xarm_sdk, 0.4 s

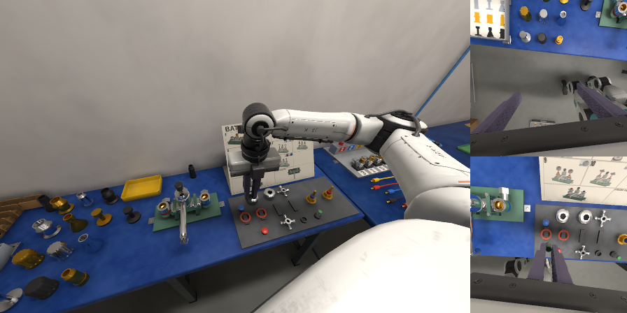R 384 -236 161, 0 0 -100, -33 -94 0, 13. L 320 360 312, 0 0 -100, 0 -100 0, 128. Base. Head -30 40. Camera 144 -42 576, 66 -38 -64, -50 -87 0
right.set_servo_cartesian([384.1, -236.4, 160.7, 179.8, 0.0, -19.3])
right.set_gripper_position(87)
left.set_servo_cartesian([319.7, 359.6, 311.6, -179.9, 0.0, 0.1])
left.set_gripper_position(850)
base.move(0.0, 0.0, 0.0)
head.move(-29.9, 40.1)

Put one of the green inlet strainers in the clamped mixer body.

right.set_servo_cartesian([434.3, -156.2, 193.2, 180.1, -0.1, -19.3])
right.set_gripper_position(76)
left.set_servo_cartesian([319.4, 359.6, 311.7, -180.0, 0.0, 0.1])
head.move(-29.7, 40.0)
